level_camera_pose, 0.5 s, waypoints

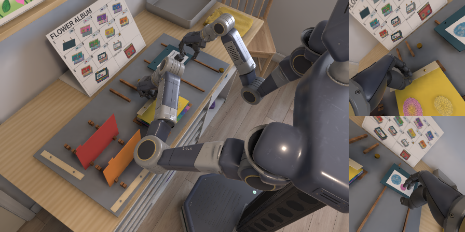R 122 813 876, 0 100 0, -84 0 54, 30, tips 15 24 124, 23 69 125, 7 69 125, -10 40 66, -22 39 59. L -32 857 673, 11 99 -7, 86 -13 -49, 4, tips 14 -35 125, 23 -50 124, 7 -57 127, -10 -41 58, -21 -41 52. Base. Camera 941, 6 83 56, 100 -7 0
R531703469500600500416500554030t500500500i500500500m500500500r500500500l500500500 L492714418511599493586487451004t500500500i500500500m500500500r500500500l500500500 B500500500

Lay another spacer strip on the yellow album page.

Rt500501500m500500501 L493717418502600497587497450000t501492498m499507497r500501500
